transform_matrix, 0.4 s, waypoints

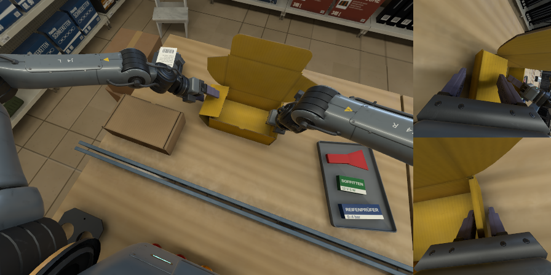R 578 -136 887, 41 1 -91, 2 -100 0, 30. L 573 143 938, 43 -58 -70, 1 -77 64, 70. Base. Camera 213 19 1467, 34 12 -93, 34 -94 0
right matrix: 0.914 0.022 0.406 0.578 0.021 -1.000 0.008 -0.136 0.406 0.001 -0.914 0.887; gripper: 0.030
left matrix: 0.904 0.007 0.427 0.573 0.278 -0.768 -0.577 0.143 0.324 0.641 -0.696 0.938; gripper: 0.070
base: 0.000 0.000 0.000

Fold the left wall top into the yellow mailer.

right matrix: 0.907 0.020 0.420 0.578 0.020 -1.000 0.003 -0.136 0.420 0.006 -0.907 0.881
left matrix: 0.904 0.006 0.427 0.574 0.201 -0.888 -0.413 0.094 0.377 0.459 -0.804 0.938; gripper: 0.050
